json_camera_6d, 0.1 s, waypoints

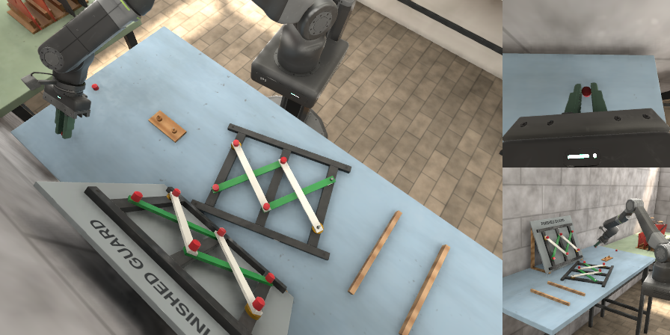R -519 -99 751, -40 80 44, -84 -52 17, 16. Camera 1564, 5 -40 -91
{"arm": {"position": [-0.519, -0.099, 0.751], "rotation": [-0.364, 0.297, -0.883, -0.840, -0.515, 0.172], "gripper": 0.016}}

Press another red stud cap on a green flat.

{"arm": {"position": [-0.497, -0.103, 0.738], "rotation": [-0.395, 0.287, -0.873, -0.821, -0.537, 0.194], "gripper": 0.000}}
